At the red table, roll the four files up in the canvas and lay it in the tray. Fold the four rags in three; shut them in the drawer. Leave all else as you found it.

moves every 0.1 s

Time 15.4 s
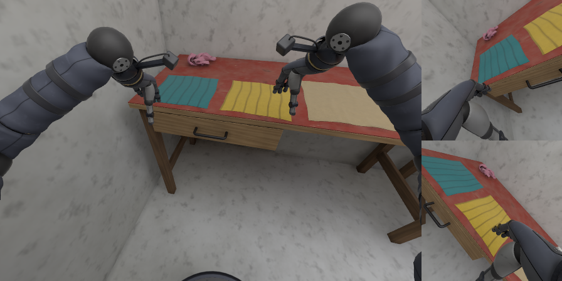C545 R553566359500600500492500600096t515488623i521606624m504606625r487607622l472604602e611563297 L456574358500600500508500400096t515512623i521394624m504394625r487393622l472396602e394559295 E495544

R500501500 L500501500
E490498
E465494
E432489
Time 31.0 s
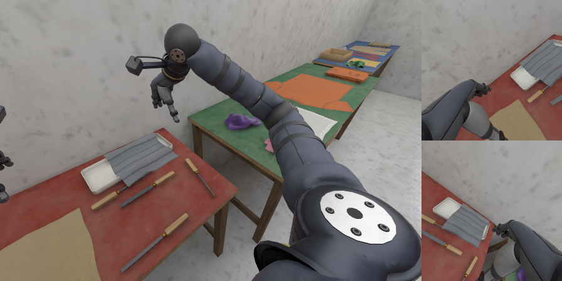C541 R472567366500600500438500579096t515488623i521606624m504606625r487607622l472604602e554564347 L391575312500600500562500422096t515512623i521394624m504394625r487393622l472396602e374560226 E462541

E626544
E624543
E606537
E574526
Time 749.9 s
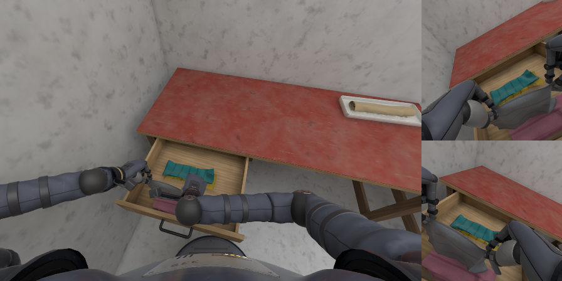C555 R476660305475597507526500597000t516538626i518552626m506545563r490543556l478542551e563621278 L439657315521598495475500403000t515461624i516448626m506455563r490457556l478458551e365571254 E500554

hold
hold
hold
R500501504 L500502503
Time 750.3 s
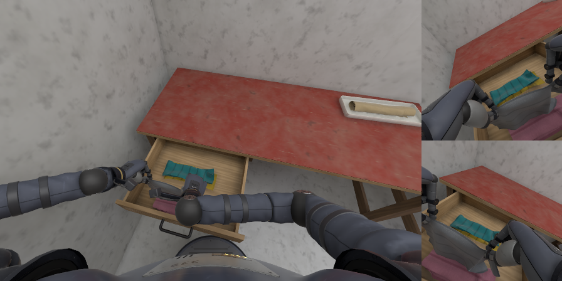C555 R476660305475597507526500597000t516538626i518552626m506545563r490543556l478542551e563621278 L439657315521598495475500403000t515461624i516448626m506455563r490457556l478458551e365571254 E500554

R500502508501500500500 L500504507501500500500
R501505514502500499500 L502507513502500500500
R503507518502500499500 L503511518503500500500
R505510521503500499500 L505515521504500499500
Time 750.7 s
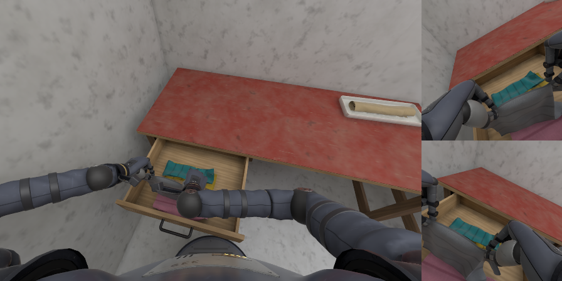C555 R477662312476597509526497597000t516538626i518552626m506545563r490543556l478542551e563620280 L440661321521598498475503403000t515461624i516448626m506455563r490457556l478458551e367574257 E500554

R507513521505500499500 L507517522504500499500
R508514519505500499500 L507517519504500499500
R508514515503500499500e506497504 L507516515504500499500
R506511510503500500500 L506513510
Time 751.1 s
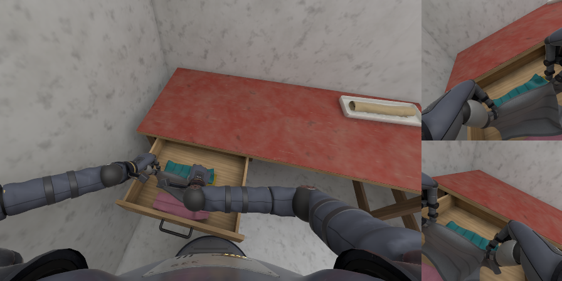C555 R480668320477596515526491596000t516538626i518552626m506545563r490543556l478542551e565619281 L443668329523597503475509404000t515461624i516448626m506455563r490457556l478458551e371582261 E500554

R504507506502500500500 L504508507502500500500
R502504503 L501504503
hold
hold
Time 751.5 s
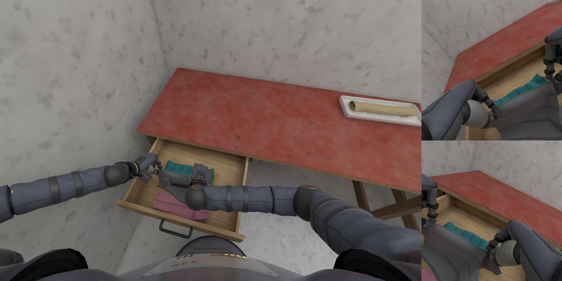C555 R481669321477596516526490596000t516538626i518552626m506545563r490543556l478542551e566619281 L443669331523597504475510404000t515461624i516448626m506455563r490457556l478458551e372584262 E500554

hold
hold
L501501500
hold
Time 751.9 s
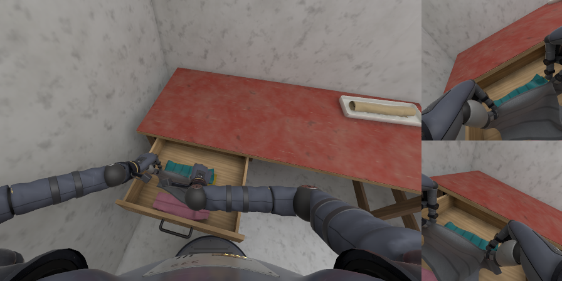C555 R481669321477596516526490596000t516538626i518552626m506545563r490543556l478542551e566619281 L443669331523597504475510404000t515461624i516448626m506455563r490457556l478458551e372584262 E500554

hold
R500501500
R500503503 L500503503
R500504507501500500500 L499505506501500500500
R500507513 L499508510
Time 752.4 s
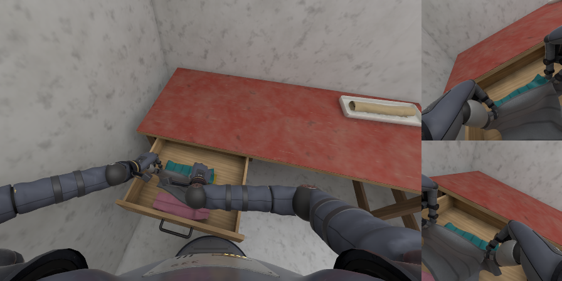C555 R481670323477596517526489596000t516538626i518552626m506545563r490543556l478542551e566619281 L443670332523597505475511404000t515461624i516448626m506455563r490457556l478458551e373585262 E500554

R501509517502500499500 L499511513502500499500
R501512522503500499500 L500515517503500499500
R500516525503500499500e493496507 L499518521
R500518526503500499500t500518494i501485495 L499518523503500499500
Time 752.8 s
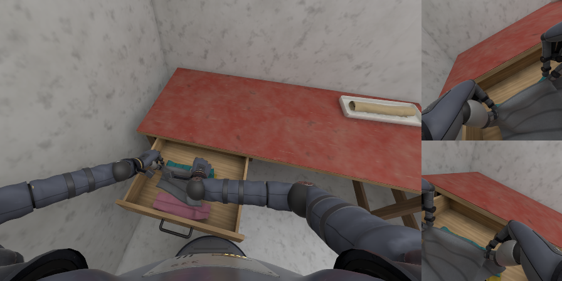C555 R481676333479596520525485596000t516538626i518552626m506545563r490543556l478542551e563618283 L443677341524597508475514404000t515461624i516448626m506455563r490457556l478458551e377590266 E500554

R500518526t500520493i501483493 L499518523503500499500
R500516521502500500500t501523492i502481492 L499515520t502487495i503515494
R499513516t502525490i501479490 L499511518502500500500t501488496i502514495
R499510512t505523490i502479490 L499507513
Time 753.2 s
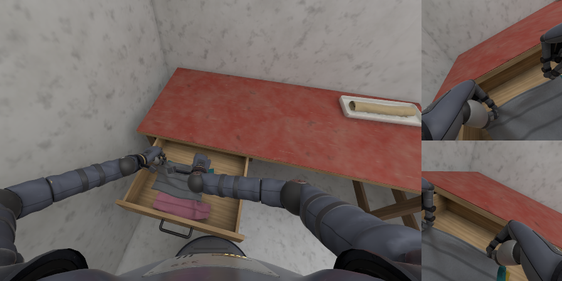C555 R481682342479595523525483595000t510543624i517549625m506545563r490543556l478542551e559617284 L442683349525596511475517405000t515462624i516448626m506455563r490457556l478458551e382595270 E500554

R499507508t507525489i504477489 L499505508
R499504504 L500502505
Rt506500501i499503501m500500503r500499502l500499502
Rt507496502m500499506r500498505l501498505
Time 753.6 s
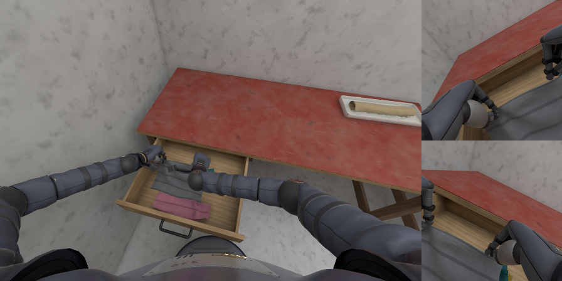C555 R480683344479595523525483595000t508547623i518543623m506545564r490543557l478541552e557617285 L442683351525596511475518405000t515462625i516448626m506455563r490457556l478458551e384596271 E500554

Ri498509503m500499508r500497507l501498506
Rm500499507r500498506l501499505
Ri499507502m500500505r500499504l500500503
Rt507501500i500503501m500500502r500500501l500500501
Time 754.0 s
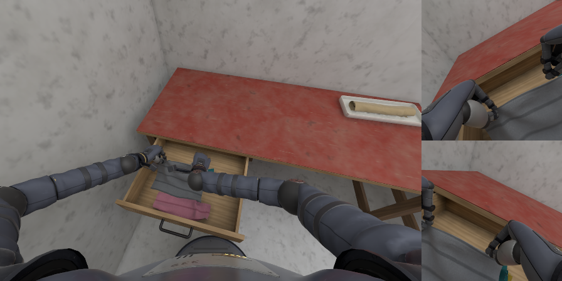C555 R480683344479595523525483595000t507547623i518544623m506544572r490540564l479539558e557617285 L442683351524596511475518405000t515462625i516448626m506455563r490457556l478458551e384596271 E500554

Ri501503501m500500499r500501498l500500499
Rt506500500m500500497l500500498
R501501500t506498501i501505503r500500498
R502501500t505487502i500514504m500500501r500499501l500500501
R504501501499500500500t504475502i499526504m500500504r500500502
R506501502t503471502i500530503r500500502
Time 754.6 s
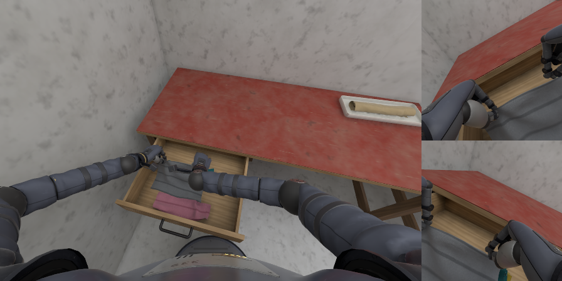C555 R481683344479595522525483595000t511538623i519555627m506544572r490540563l478539557e558617285 L442683351524596511475518405000t515462625i516448626m506455563r490457556l478458551e384596271 E500554

R508502502499500501500t502480500i498524500m500500503r500500502l500500502
R509504502498500501500i498511499m500500501r500500502e508497503
R510505502t502497500i498503499
R509506503499500500500i498499499l501500501
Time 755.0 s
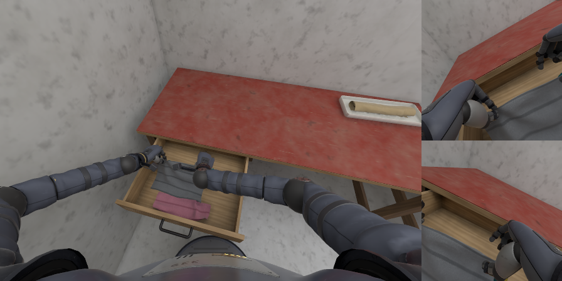C555 R485684345479596520525485596027t513518624i517576626m506544574r490541566l478539559e561616286 L442683351524596511475518405000t515462625i516448626m506455563r490457556l478458551e383596271 E500554

R508508501
R507507501
R506506501t501501500
R504505500
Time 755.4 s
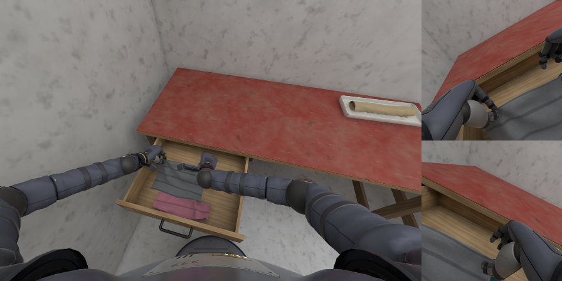C555 R488687346479596520525486596027t514518624i516575626m506544574r490541566l479539560e563616285 L442683351524596511475518405000t515462625i516448626m506455563r490457556l478458551e384596271 E500554

R502504500
hold
hold
hold
R500504499
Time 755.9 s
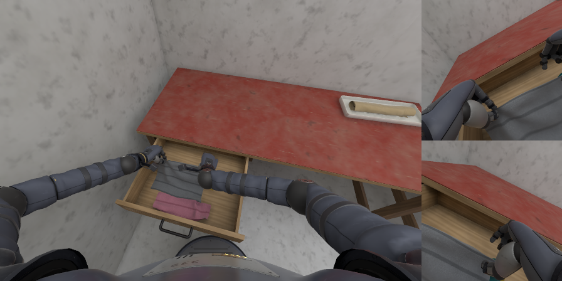C555 R489688346479596520525486596026t515518624i516575626m506544574r490541566l479539560e563617285 L442683351524596511475518405000t515462625i516448626m506455563r490457556l478458551e384596271 E500554

R499509499
R499515498
R499519498
R499517498
